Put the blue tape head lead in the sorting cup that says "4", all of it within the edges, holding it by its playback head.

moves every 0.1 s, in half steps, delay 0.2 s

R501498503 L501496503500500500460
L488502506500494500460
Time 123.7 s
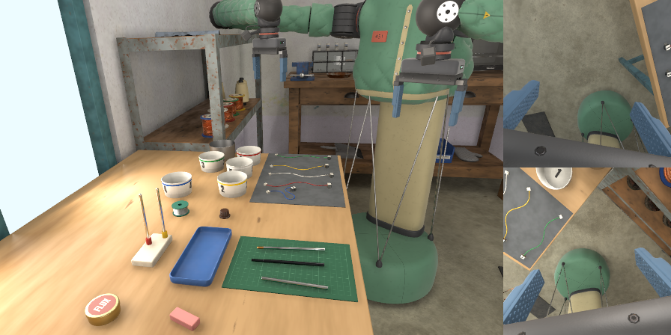C523 R515537527500600500431500572110e469478645 L597549425500600500431500572110e722509413

L469510509500486500460
L441520516500476500460
L420528519500468500460
L407532522500462500470
L406532524498460499500
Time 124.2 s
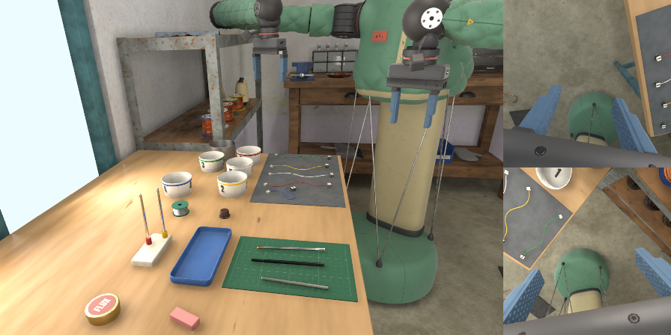C523 R515537527500600500431500572110e469478645 L586553427500600501420500560041e710513412

L408532525497460501500
L409534523499460502500e397530502
L409534523499460502500e400528505
L410532521499462502500
L410536521499462502500
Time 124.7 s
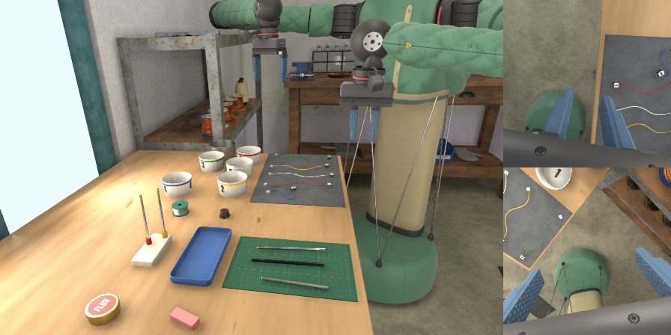C523 R515537527500600500431500572110e469478645 L561563432500600500404500528031e685520411

L412540522499462502500
L413546520499460502500
L418550518499460502500
L427556518500462500500e418534527
L439556515500466500500
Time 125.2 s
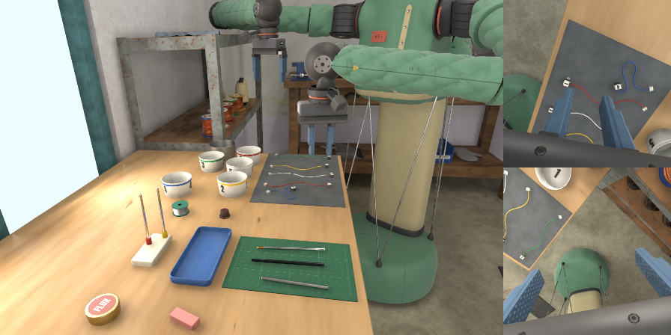C523 R515537527500600500431500572110e469478645 L536576438500600500401500489031e663529416

L455546510499472502500
L472534507499482502500
L488518501499490502500
hold
hold
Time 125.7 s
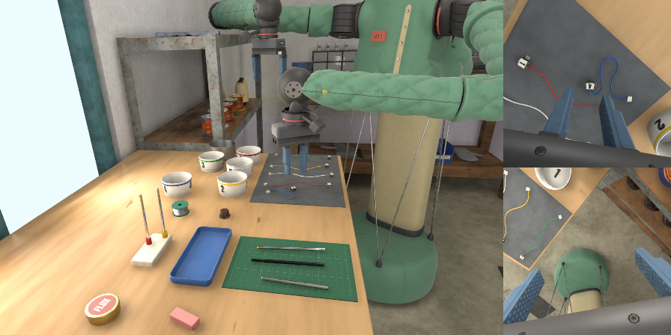C523 R515537528500600500431500572110e469478645 L527586440500600500404500472031e652535420

hold
L502498501
hold
L504496502
hold
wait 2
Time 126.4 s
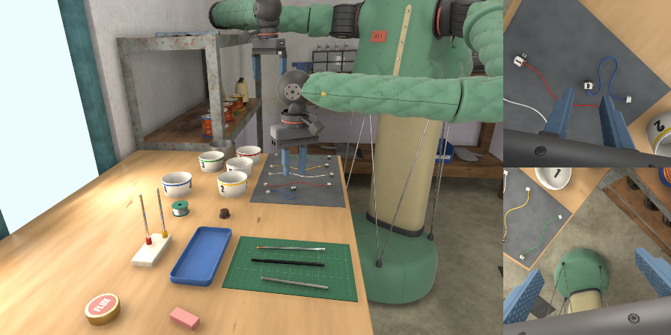C523 R515537528500600500431500572110e469478645 L527586440500600500404500471031e652535420

L501518498500492500500
L499538497500482500500
L501548498500480500500
L502538496499482502500
L503526499499488502500
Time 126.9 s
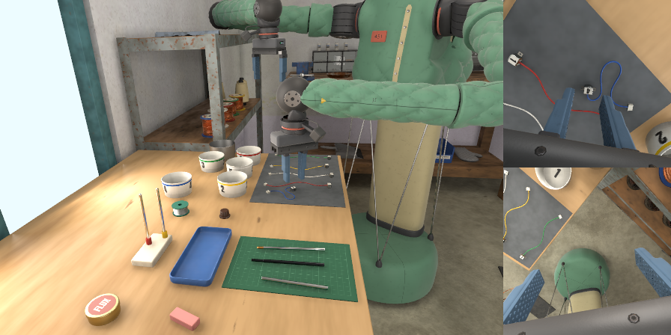C523 R515537528500600500431500572110e469478645 L527592440500600500407500462031e652539422

L503514499
L503504499500498500500
L503500499
hold
L502498501500500500468
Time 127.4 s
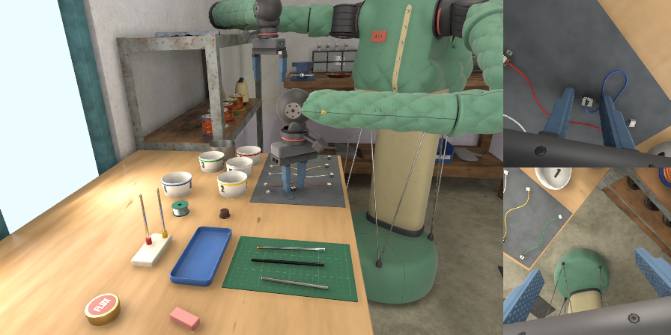C523 R515537528500600500431500572110e469478645 L527597439500600500410500457031e653541423

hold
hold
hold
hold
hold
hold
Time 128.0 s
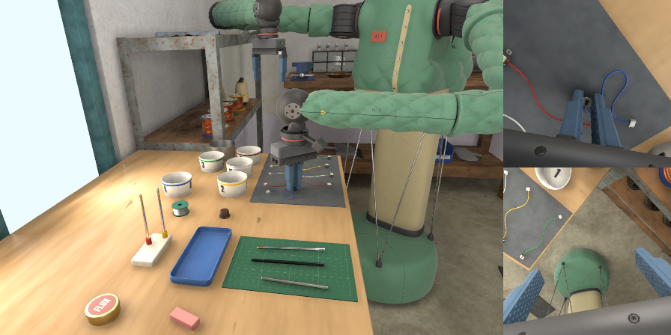C523 R515537528500600500431500572110e469478645 L527597440500600500410500457011e652541423

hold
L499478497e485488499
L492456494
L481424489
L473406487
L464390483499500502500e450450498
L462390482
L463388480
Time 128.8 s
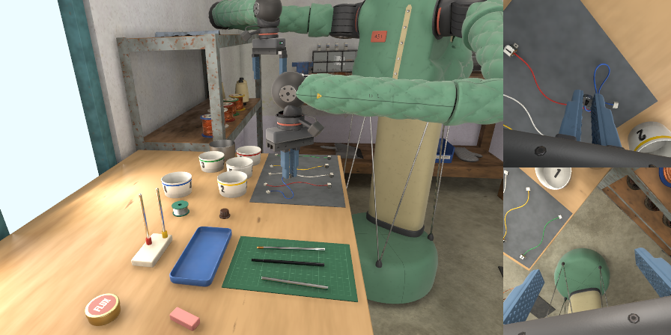C523 R515537528500600500431500572110e469478645 L522581437500600500410500457011e646532421

L468390484499500502500
L475392488e456448503
L479398492498500504500
L477410498
L470432503
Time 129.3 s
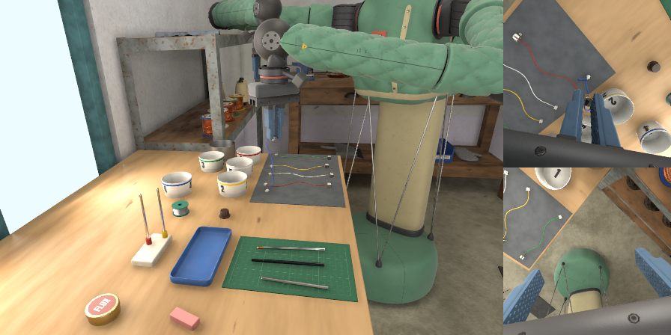C523 R515537528500600500431500572110e469478645 L513554433499600499410499457011e638518421

L453452506499500502500
L436468509
L419482512
L410492512496500503500e408476549
L409496514
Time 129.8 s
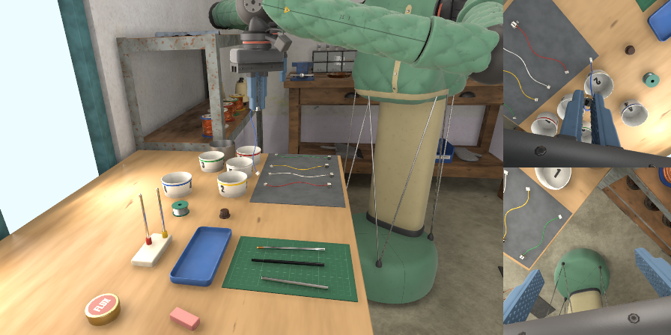C523 R515537528500600500431500572110e469478645 L500540434497600499410497457011e623512426

L409496514498500504500
L409496514
L407496513498500504500
L408498511497500505500
L407496513
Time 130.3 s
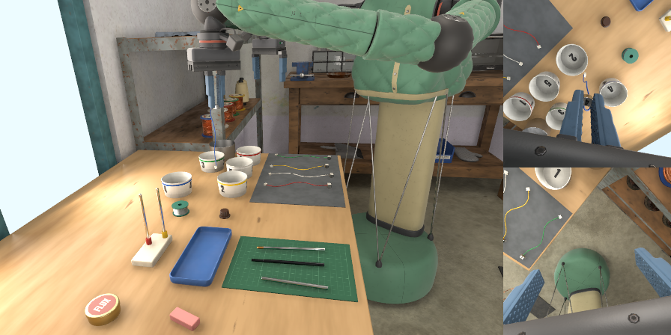C523 R515537528500600500431500572110e469478645 L473540438496600498410496457011e601506441

L417496511
L430496511496500503500
L450496507
L468496507
L486498502
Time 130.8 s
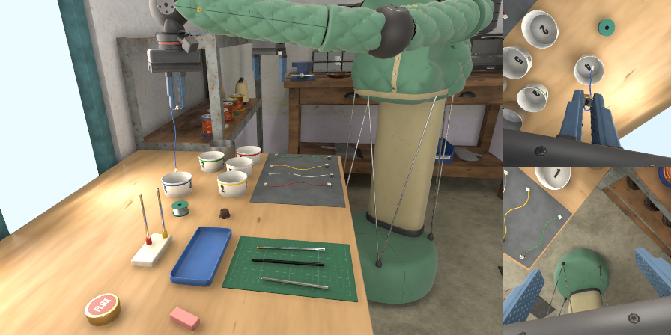C523 R515537528500600500431500572110e469478645 L453539440495600497410494457011e581499460

hold
hold
hold
hold
hold
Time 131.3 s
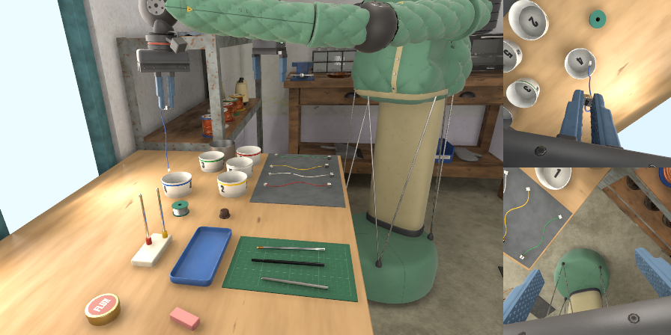C523 R515537528500600500431500572110e469478645 L449540441494600497410493457011e578497463

hold
L506496501
hold
hold
hold
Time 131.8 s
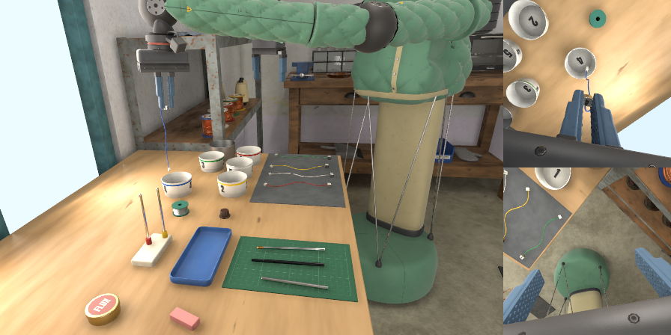C523 R515537528500600500431500572110e469478645 L449540441494600497410493457011e578497463

hold
hold
hold
hold
L508510506502500501500
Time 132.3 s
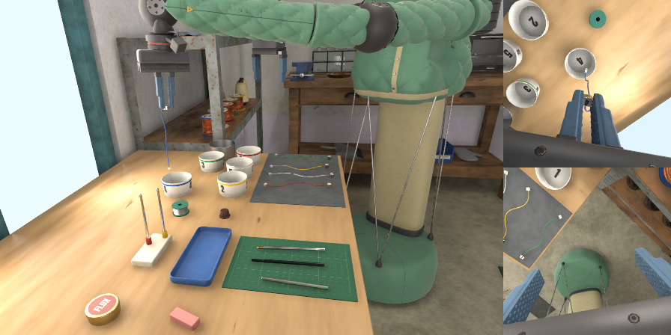C523 R515537528500600500431500572110e469478645 L449540441494600497410493457011e578497463

L513526511e490512517
L515548516
L515560516501502503500
L514568507
L514562489502500501500
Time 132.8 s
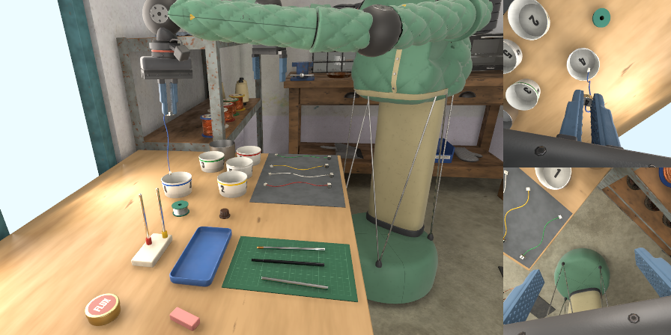C523 R515537528500600500431500572110e469478645 L451547443494600497410493457011e581504460

L516554472
L520548459
L516548463
L507554477
L495562502
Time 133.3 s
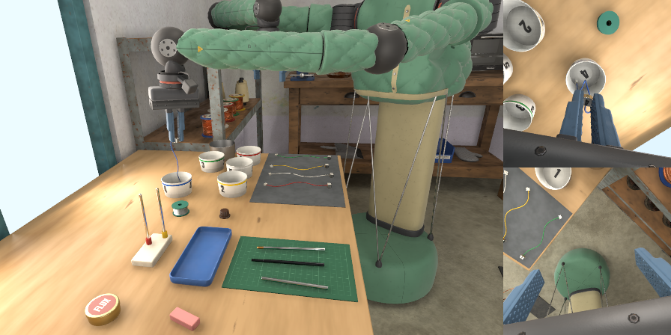C523 R515537528500600500431500572110e469478645 L454563437493600498410493457011e584512458

L486560520
L485560526496500503500e459514562
L489562519497500507500
L493560514497500510500
L496556513497500510500
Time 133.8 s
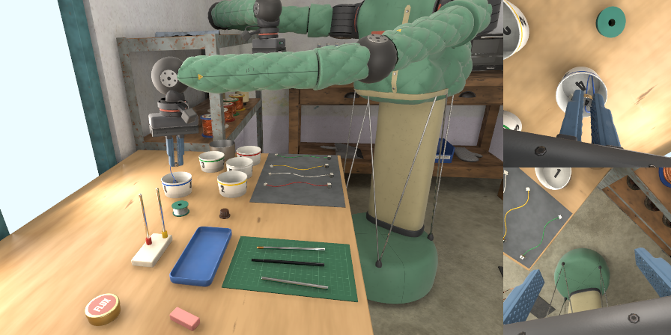C523 R515537528500600500431500572110e469478645 L450581439491600497410491457011e581518465

L497548512497500507500
L499538506497500505500
L500524504
L505514503
L505502503499500502500
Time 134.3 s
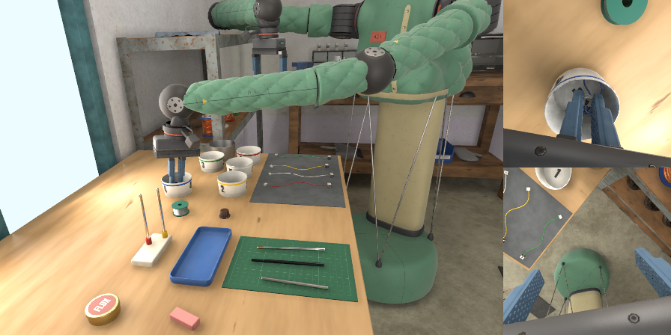C523 R515537528500600500431500572110e469478645 L448594441486599495411485458011e581525467

L506498501
hold
hold
L505494503500500500510
hold
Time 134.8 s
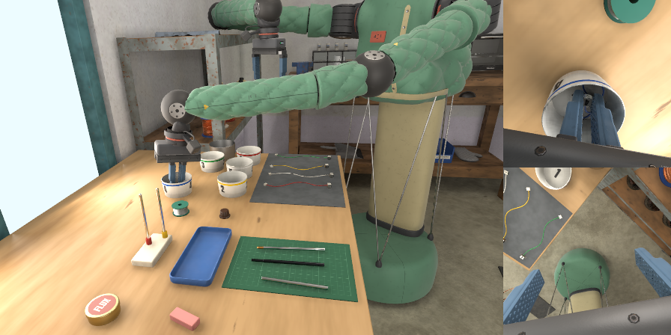C523 R515537528500600500431500572110e469478645 L448595441485599494411484458011e581526467

hold
L504496500
L504492500
L508478502
L512456503
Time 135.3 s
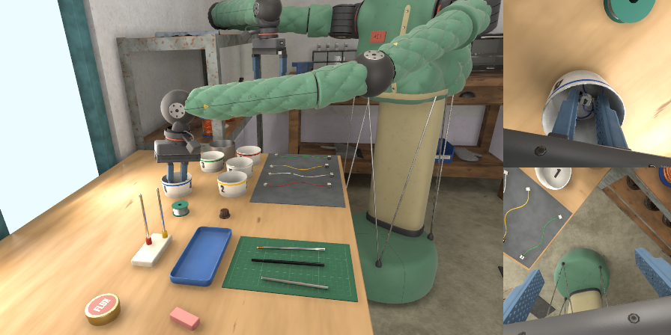C523 R515537528500600500431500572110e469478645 L448594441486599494411485458021e581526467

L513428504e497472496
L517406506e500460487
L518400504
L517402506
L513428506502500501500
